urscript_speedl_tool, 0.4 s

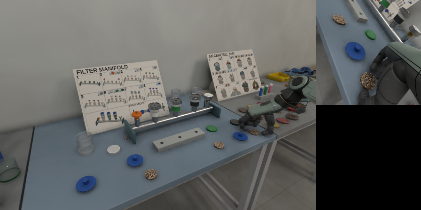R 432 469 687, 0 100 0, -90 0 43, 34, tips 21 20 134, 21 93 135, 8 53 89, -13 49 80. Camera 473, 0 43 90, 100 0 0

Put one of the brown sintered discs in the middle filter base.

speedl(in_tool([-0.001, 0.000, -0.001, 0.00, 0.00, 0.00]), a=5)
rq_move(196)
set_thumb([0.003, 0.013, -0.014])
set_index([0.003, -0.012, -0.010])
set_middle([0.000, 0.000, 0.000])
set_ring([0.000, 0.000, 0.000])
